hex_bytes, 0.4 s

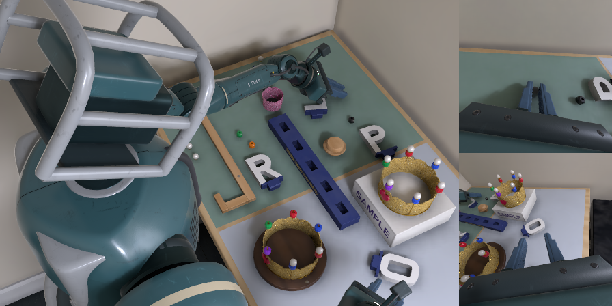R 283 1003 431, 48 59 64, 80 1 -60, 36. L 287 1129 1054, 79 59 16, 19 1 -98, 13. Base. Camera 1145, -1 80 60, 100 1 0

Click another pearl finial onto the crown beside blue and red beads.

800800800800800800AC18F28FF6C67BF801820FEE800800800
